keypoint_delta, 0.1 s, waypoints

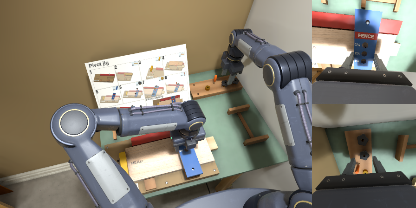R 309 728 655, 0 100 0, 23 0 -97, 52. L 81 721 306, 0 100 0, 97 0 23, 58. Base. Camera 1673, -3 82 57, 100 4 0

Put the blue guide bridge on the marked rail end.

R501500501499500499498500499 L501501500488501497508500502 B500500500
